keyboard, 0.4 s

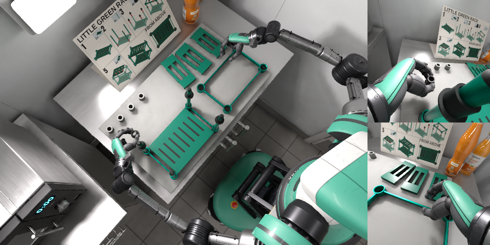R 192 1004 574, -29 90 -33, -75 0 66, 28, tips 15 26 124, 24 68 125, 6 68 125, -10 41 66, -21 39 59. L -203 985 214, 44 62 65, 83 1 -56, 19, tips 15 -30 124, 24 -63 125, 7 -64 125, -10 -42 57, -22 -42 51. Base. Camera 1069, 0 97 26, 100 0 0

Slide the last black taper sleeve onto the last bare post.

L> a1 r75 s59 k1 q2 j1 x15 thumb 1 -1 0 middle -1 1 0 ring 0 -1 -1
